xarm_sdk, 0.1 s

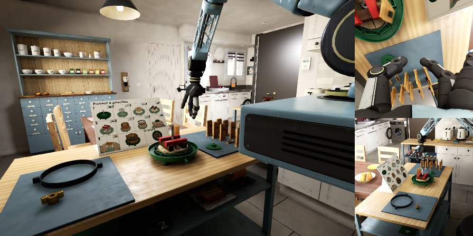R 781 -197 182, 10 2 -99, 91 -41 8, 31, tips 0 -29 176, 30 124 157, 0 26 178, -30 122 160. Camera 8 475 360, 79 -58 -19, -59 -81 -2
arm.set_servo_cartesian([781.4, -196.6, 182.0, 175.4, -3.6, 65.8])
arm.set_gripper_position(175)
arm.move_thumb(0.0, -28.6, 176.0)
arm.move_index(30.3, 124.5, 157.1)
arm.move_middle(0.0, 26.0, 177.7)
arm.move_ring(-30.3, 121.8, 159.6)

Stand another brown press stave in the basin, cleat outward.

arm.set_servo_cartesian([792.4, -269.9, 177.8, 176.1, -1.9, 74.8])
arm.move_thumb(0.0, -29.3, 176.1)
arm.move_index(30.3, 124.2, 157.5)
arm.move_middle(0.0, 26.2, 177.7)
arm.move_ring(-30.3, 125.8, 155.7)
